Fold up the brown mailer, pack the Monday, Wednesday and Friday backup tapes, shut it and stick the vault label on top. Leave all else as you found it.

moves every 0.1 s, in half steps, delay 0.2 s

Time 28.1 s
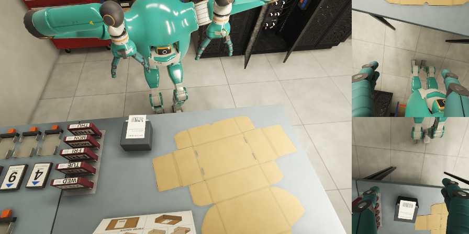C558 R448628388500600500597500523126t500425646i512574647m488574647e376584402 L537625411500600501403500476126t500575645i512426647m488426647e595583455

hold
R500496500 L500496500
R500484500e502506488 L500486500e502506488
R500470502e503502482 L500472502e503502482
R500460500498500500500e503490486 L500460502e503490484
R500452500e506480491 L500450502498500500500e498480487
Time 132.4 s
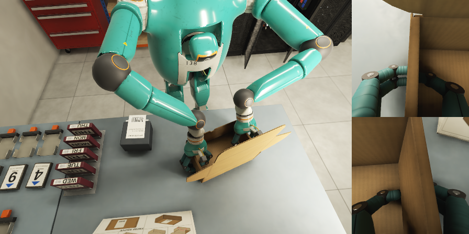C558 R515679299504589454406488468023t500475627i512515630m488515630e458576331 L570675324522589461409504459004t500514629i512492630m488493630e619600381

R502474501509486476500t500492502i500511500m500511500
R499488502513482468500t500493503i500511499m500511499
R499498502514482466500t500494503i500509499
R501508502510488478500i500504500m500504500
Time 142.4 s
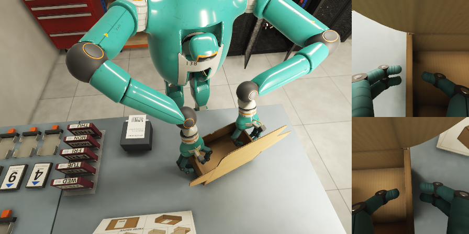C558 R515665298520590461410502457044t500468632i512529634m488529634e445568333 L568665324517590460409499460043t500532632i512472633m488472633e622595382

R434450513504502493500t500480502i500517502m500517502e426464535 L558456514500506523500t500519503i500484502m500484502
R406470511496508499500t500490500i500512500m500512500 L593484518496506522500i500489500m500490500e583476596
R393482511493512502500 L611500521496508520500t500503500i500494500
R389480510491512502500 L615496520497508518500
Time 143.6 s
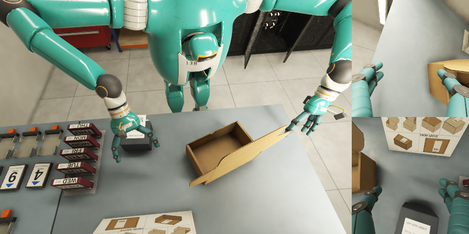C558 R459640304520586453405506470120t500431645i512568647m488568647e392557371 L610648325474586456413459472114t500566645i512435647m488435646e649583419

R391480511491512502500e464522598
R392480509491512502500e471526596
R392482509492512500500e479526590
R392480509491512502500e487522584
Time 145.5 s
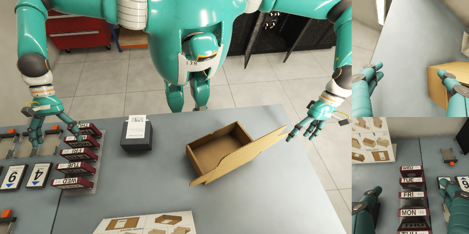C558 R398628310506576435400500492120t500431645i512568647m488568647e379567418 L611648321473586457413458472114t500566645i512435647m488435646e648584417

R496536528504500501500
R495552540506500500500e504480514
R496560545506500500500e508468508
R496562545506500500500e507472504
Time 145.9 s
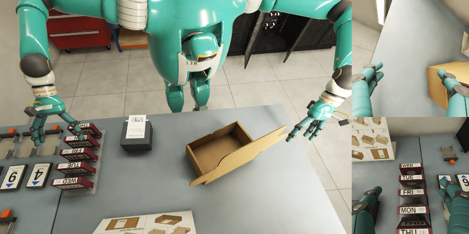C558 R397631312505577436400500492120t500431645i512568647m488568647e379567420 L611648321473586457413458472114t500566645i512435647m488435646e648584417

R496560543506500500500e505476495
R496554528e503480482
R498554514504500501500e500488471 L500502500
R499550504502500501500e496504470
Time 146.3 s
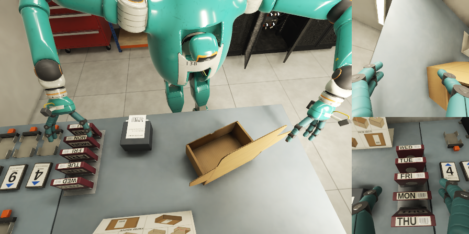C558 R396644322505580440400501492120t500431645i512568647m488568647e380561421 L611648321473586457413458472114t500566645i512435647m488435646e648584417

R500540500
R500522500
hold
hold
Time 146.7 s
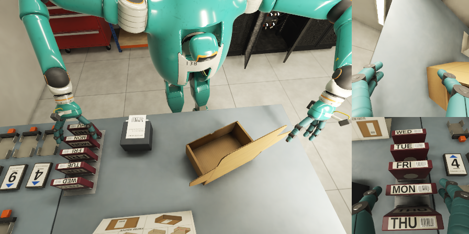C558 R396654324505580441400500492120t500431645i512568647m488568647e380561416 L611648321473586457413458472114t500566645i512435647m488435646e648584417

hold
Rt500505500i500496500m500496500
Ri500495500m500495500
Rt500505500
Rt500503500i500496500m500496500
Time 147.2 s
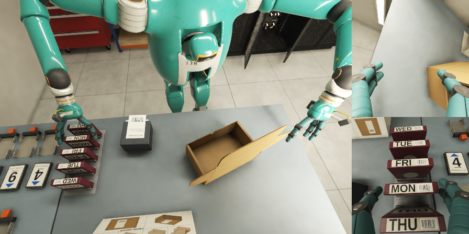C558 R396655324505580441400500492115t500433646i512566647m488566647e380562415 L611648321473586457413458472114t500566645i512435647m488435646e648585416

Ri500496500m500496500
Rt500502500i500496500m500496500
Rt500502500i500496500m500496500
Rt500503500i500495500m500495500
Rt500503500i500495500m500495500
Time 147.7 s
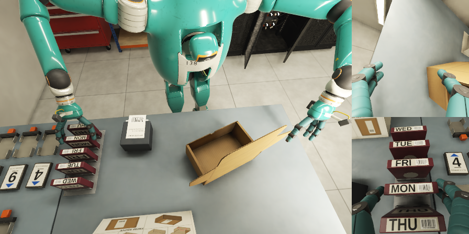C558 R396655324505581441400500492105t500438646i512560647m488560647e380562415 L611648321473586457413458472114t500566645i512435647m488435646e648585416

Rt500503500i500495500m500495500
Rt500501500i500499500m500499500
Rt500505501i500496501m500497501
Rt500510502i500493501m500494501
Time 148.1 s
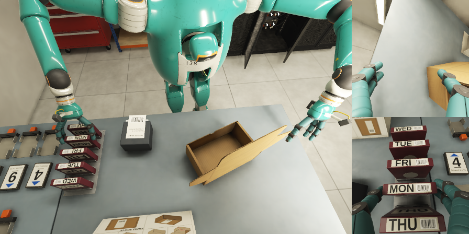C558 R396655324505581441400500492099t500440645i512556646m488556646e380562415 L611648321473586457413458472114t500566645i512435647m488435646e648585417

Rt500511501m500492501
R500496500t500511501i500491501m500491501
R500480500i500490501
R500460500
R499444502
R499434502
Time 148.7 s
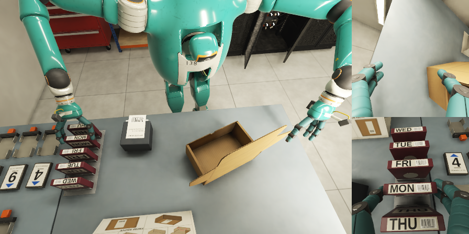C558 R396654323505580441400500492098t500441646i512556647m488556647e380561416 L610648321473586457413458472114t500566645i512435647m488435646e648585416

R500416500e511484541
R506406500e510492544
R536412498504496501500e507494525
R569432497508494502500e501494496
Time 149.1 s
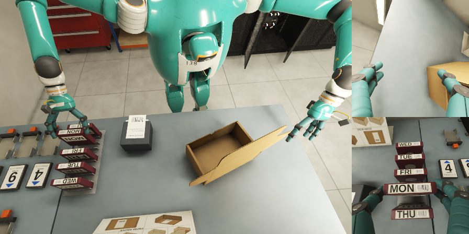C558 R396639324505581441400500492098t500441646i512556647m488556647e382556422 L611648321473586457413458472114t500566645i512435647m488435646e648585417

R600458493510494503500e497496466
R615476491510492503500e494498442
R621488491512490503500e491502421
R621484491510492503500e495504407
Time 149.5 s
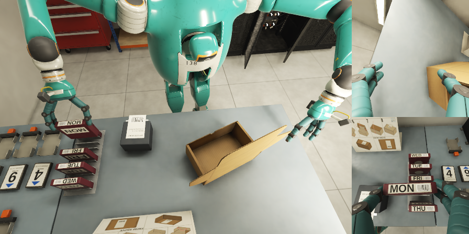C558 R409624323506583445401499489098t500441646i512556647m488556647e382554423 L611648321473586457413458472114t500566645i512435647m488435646e648584417

R623486493510492503500e501506392
R623488493512490501500e513508379
R623488491512490501500
R623490491512490503500
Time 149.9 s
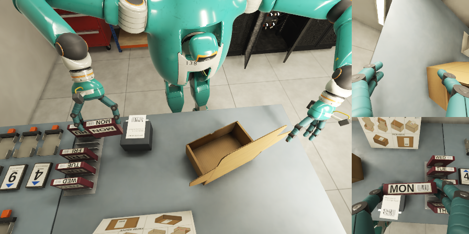C558 R436622322507588452402498482098t500441646i512556647m488556647e382555403 L610648321473586457413458472114t500566645i512435647m488435646e648585416

R623490491512490503500
R623492491512492501500
R623496491510492501500
R624498494510490503500e598502388
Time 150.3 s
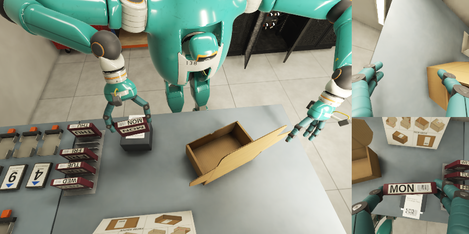C558 R463619320508592461403498475098t500441646i512556647m488556647e391557374 L611648321473586457413459472114t500566645i512435647m488435646e648584416

R625500492512490503500e607500399
R623504491512490503500e612504413
R621508492510490501500e614508428
R618514494510490501500e614510441
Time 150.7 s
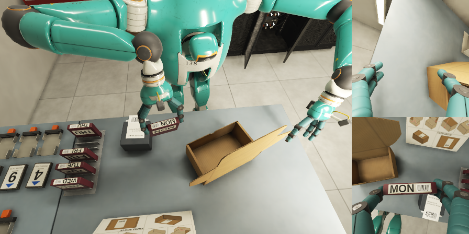C558 R489619318508595469405498469098t500441646i512556647m488556647e411558350 L610649321473586457413459472114t500566645i512435647m488435646e648585416

R614522493510492503500e616516452
R612526492510492503500e612520463
R605530494510492501500e605524474
R595534496510492501500e597526482
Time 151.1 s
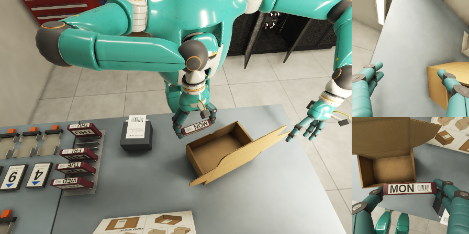C558 R515623317508597478407499462098t500441646i512556647m488556647e436561336 L611648321473586457413459472114t500566645i512435647m488435646e648585416

R574530496506494502500
R551522496502496501500
R525512499
R506504500501500498500
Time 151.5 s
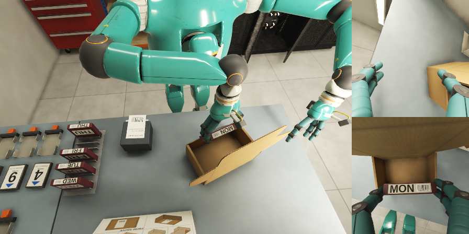C558 R535629316507599485410500457098t500441646i512556647m488556647e457566332 L611649321473586457413458472114t500566645i512435647m488435646e648585416

hold
hold
hold
R500522500
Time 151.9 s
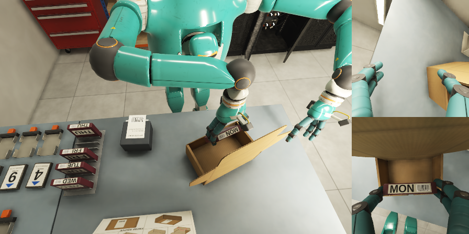C558 R538631316508599485410501457098t500441646i512556647m488556647e460567332 L610648321473586457413458472114t500566645i512435647m488435646e648584416

R500548500
R499572502
R500580500
R500584500
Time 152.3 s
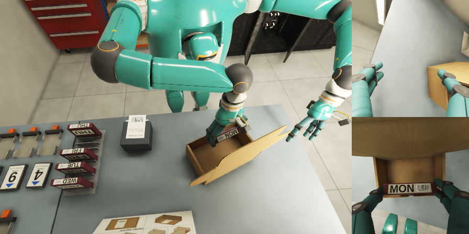C558 R539636316508599485410501457098t500441646i512556647m488556647e460570332 L611648321473586457413458472114t500566645i512435647m488435646e648585416

R502578501
R504560495498500499500
R505544489493500496500
R509534482484500491500
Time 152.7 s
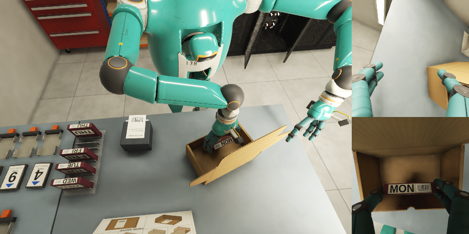C558 R539654316508599485410501457098t500441646i512556647m488556647e462580331 L611648321473586457413458472114t500566645i512435647m488435646e648585416

R510538478478500490500
R511538474474500489500
R511538476472500488500
R509540482478500490500
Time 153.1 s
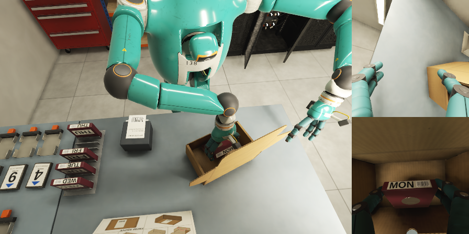C558 R541662311513596475410501457098t500441646i512556647m488556647e462584331 L611649321472586457413458472114t500566645i512435647m488435646e648585416

R509540484486500492500
R506538487493500496500
R503532490494500498500
R502518494
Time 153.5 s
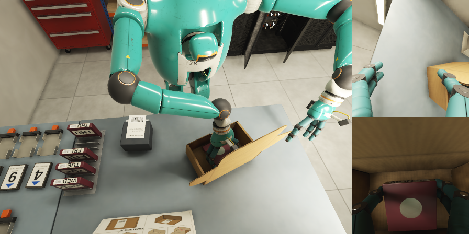C558 R543671307519590461410501457098t500441646i512555647m488556647e462591331 L611648321473586457413458472114t500566645i512435647m488435646e648585416

R501506498
hold
hold
R501500498500500500500
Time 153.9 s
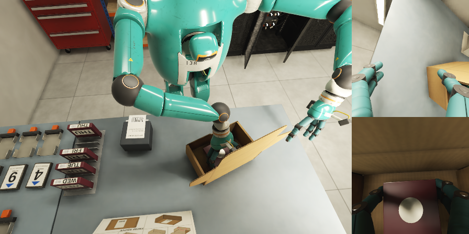C558 R544674306520589458410500457098t500441646i512555647m488556647e464594332 L611648321473586457413458472114t500566645i512435647m488435646e648584417

hold
hold
R500500500
Rt500509501i500493501m500492501
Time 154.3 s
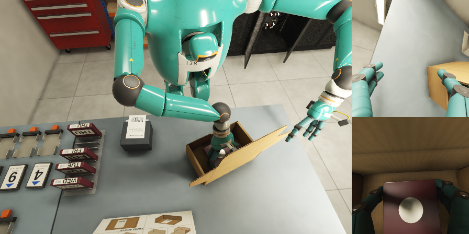C558 R544674305519589458410499457098t500441646i512555647m488556647e464593332 L611649321472586457413458472114t500566645i512435647m488435646e648585416

Rt500504500i500497500m500497500
Rt500499500i500501500m500501500
Rt500498500i500502500m500502500
Rt500497500i500503500m500503500
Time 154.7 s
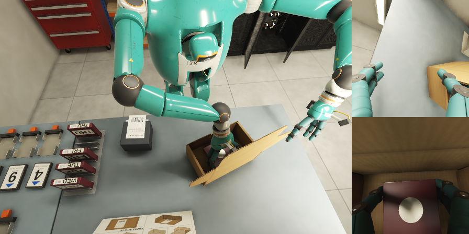C558 R544674305519589458410499457099t500440646i512556647m488556647e464594332 L611648321473586457413458472114t500566645i512435647m488435646e648585416

Rt500496500i500504500m500505500
Rt500492500i500510500m500511500
Rm500512500
Rm500508500
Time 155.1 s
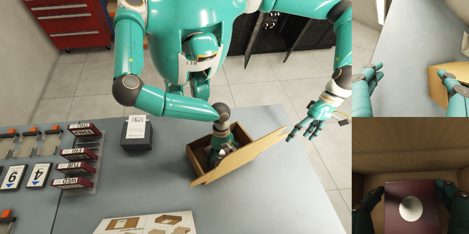C558 R544674305519589458410499457107t500436646i512560647m488560647e464594332 L611648321473586457413458472114t500566645i512435647m488435646e648585416

Rt500499500m500501500
hold
Rm500498500
hold
R496484505501500498500
R492462512
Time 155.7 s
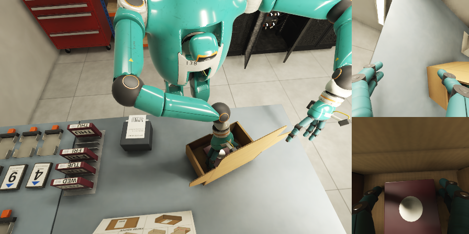C558 R544674305519589458410499457120t500431645i512568647m488568647e464594332 L611648321473586457413458472114t500566645i512435647m488435646e648585416

R491442516
R490428520
R489414524504500501500
R483406522507500504500
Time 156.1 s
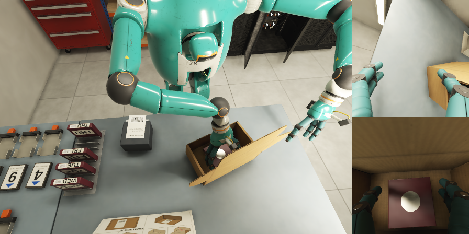C558 R542667307520589458410500457120t500431645i512568647m488568647e461589331 L611648321472586457413458472114t500566645i512435647m488435646e648584417

R456416510507502504500
R421434494503506503500
R393452482500508500500e400456517
R382460477496508499500
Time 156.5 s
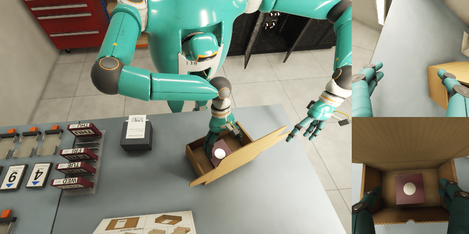C558 R538648312519590461410501457120t500431645i512568647m488568647e454577331 L611648321472586457413458472114t500566645i512435647m488435646e648584417

R378468474494508498500
R378474474496510499500
R377478473496510499500
R377480473496510501500e402476562
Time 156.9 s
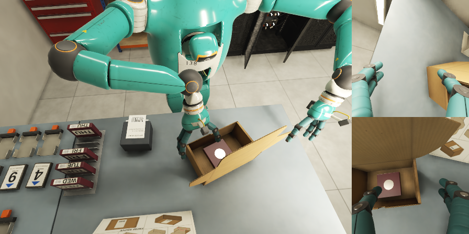C558 R513639307517589458407500463120t500431645i512568647m488568647e431570336 L610648321472586457413458472114t500566645i512435647m488435646e648585417

R377484473496510501500e410476568
R377488473494510498500e417482574
R377492473494510498500e424486578
R377496473496510499500e435486577
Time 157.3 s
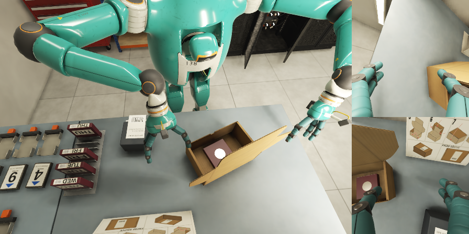C558 R486635301514588454405500470120t500431645i512568647m488568647e409565349 L611649321472586457413458472114t500566645i512435647m488435646e648585416

R379498472496508499500
R382504475496508501500
R385502474494510500500
R389506475494510498500
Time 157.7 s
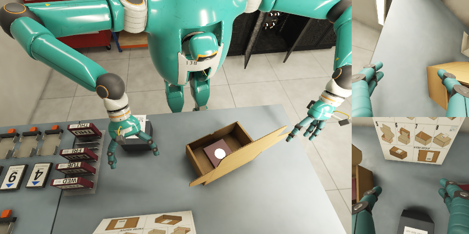C558 R459633295512586450403500476120t500431645i512568647m488568647e394562366 L611648321472586457413458472114t500566645i512435647m488435646e647584417

R393510476496508499500
R396512477496508499500
R400514478496508499500
R402518481496508499500
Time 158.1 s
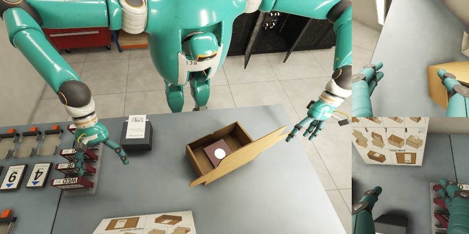C558 R435634290509584446402500483120t500431645i512568647m488568647e387561378 L611648321472586457413458472114t500566645i512435647m488435646e648584417

R404518479496508499500
R406518480496506499500
R420516482496506499500
R439512487496506501500
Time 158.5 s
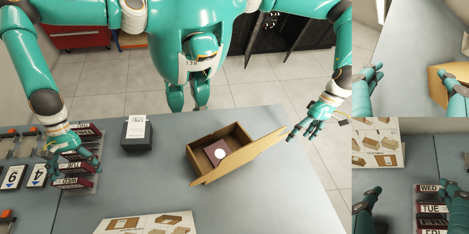C558 R413638285507582443401501488120t500431645i512568647m488568647e385561382 L611648321472586457413458472114t500566645i512435647m488435646e648584417

R465506492
hold
hold
hold
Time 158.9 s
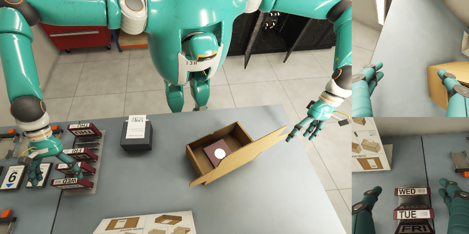C558 R400640282505581441400500492120t500431645i512568647m488568647e385561383 L611648321473586457413458472114t500566645i512435647m488435646e648584417

hold
R499522502
R501542504
R499552504
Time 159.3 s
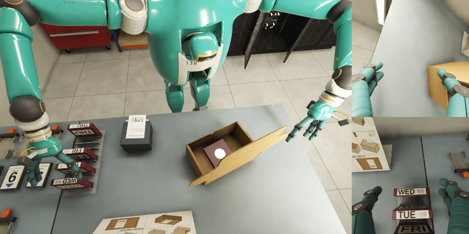C558 R399640282505580441400500492120t500431645i512568647m488568647e385561383 L611648321473586457413458472114t500566645i512435647m488435646e648584417

R499548502
R500544500
R500538500
R499524502
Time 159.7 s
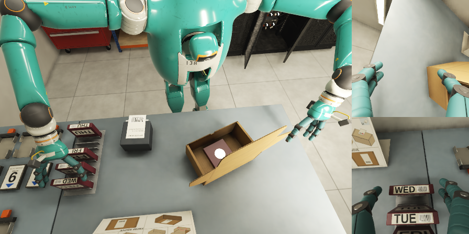C558 R399650283505581441400500492120t500431645i512568647m488568647e386564380 L611648321473586457413458472114t500566645i512435647m488435646e648584416

R500508500
R500500500
hold
Rt500504500i500497500m500496500
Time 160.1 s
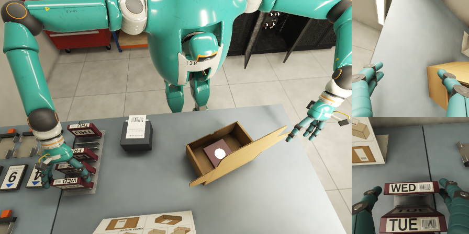C558 R399655282505580441400500492120t500431645i512568647m488568647e386566378 L611648321473586457413458472114t500566645i512435647m488435646e648584417

Rt500505500i500496500m500495500
hold
Rt500503500i500496500m500496500
Rt500502500i500496500m500496500
Rt500502500m500496500
Rt500503500i500496500m500495500
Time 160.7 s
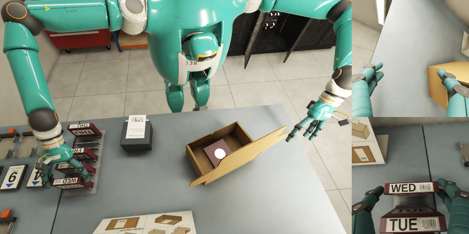C558 R399655283505581441400500492110t500436646i512563647m488562647e386566378 L611648321473586457413458472114t500566645i512435647m488435646e648584417

Rt500503500m500501500
Rt500503500i500496500m500501500
Rt500503500i500496500
Rt500503500i500501500
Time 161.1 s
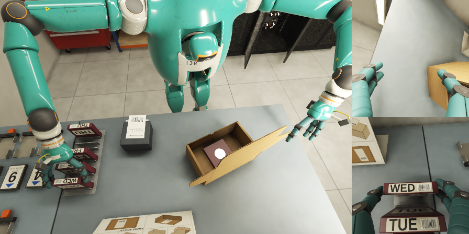C558 R399655283505581441400500492102t500439646i512559647m488559647e386566378 L611648321473586457413458472114t500566645i512435647m488435646e648584417

Rt500501500i500499500m500499500
Rt500504501i500496501m500496501
Rt500507501i500492501m500492501
R500496500t500509501i500491501m500492501
R500478500t500509501i500490501m500492501
R500458500t500510501
R500440500
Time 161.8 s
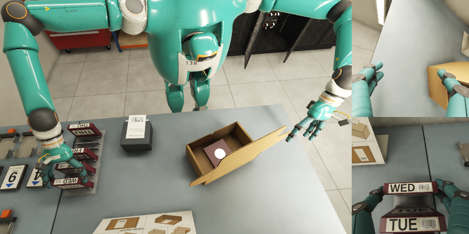C558 R399655283505581441400500492098t500442646i512557647m488557647e386566378 L611648321473586457413458472114t500566645i512435647m488435646e648584417

R500430500
R500414500
R508402500
R537410508504496501500
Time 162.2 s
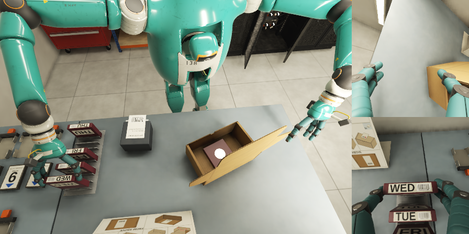C558 R399644283505581441400500492098t500442646i512557647m488557647e385562382 L611648321473586457413458472114t500566645i512435647m488435646e648584417

R570426516508494502500
R598448519510492503500
R612466523510492503500
R622478526512492503500
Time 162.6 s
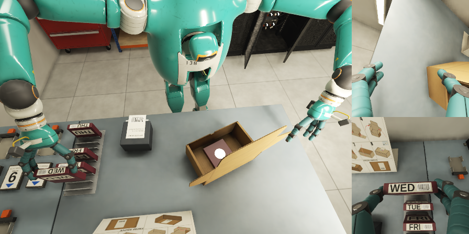C558 R407625284506582443401500489098t500442646i512557647m488557647e385558387 L610648321473586457413458472114t500566645i512435647m488435646e648584417

R622480526512492503500
R622484526512490501500e525500447
R622488526512490501500e531496436
R622490526512490503500e540500430
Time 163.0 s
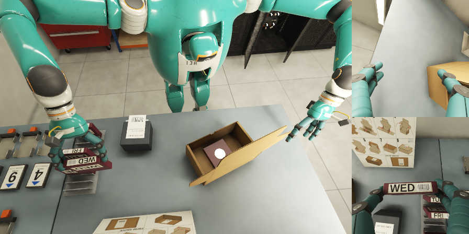C558 R432620290507587450401498484098t500442646i512557647m488557647e387559380 L611648321473586457413458472114t500566645i512435647m488435646e648584417

R623504528513490504500e549506422
R624496525510490503500e557500425
R622498526512492501500e565498425
R619506527512492501500e573502425
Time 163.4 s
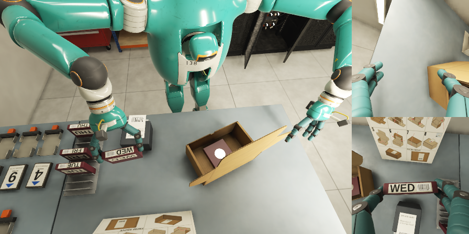C558 R459619296508591459403498476098t500442646i512557647m488557647e395559365 L610649321472586457413458472114t500566645i512435647m488435646e648585416

R620508525512490503500e581502427
R618510525512490503500e587504433
R614514524512492501500e592506441
R612516523510492501500e596506448
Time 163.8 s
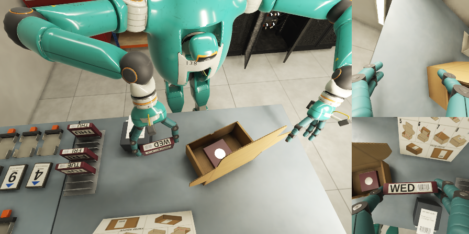C558 R485619302509594467405498470098t500442646i512557647m488557647e411559349 L610648321473586457413458472114t500566645i512435647m488435646e648585416

R611522525510492503500
R607522524510492503500
R606524522510492501500
R602526521510492501500
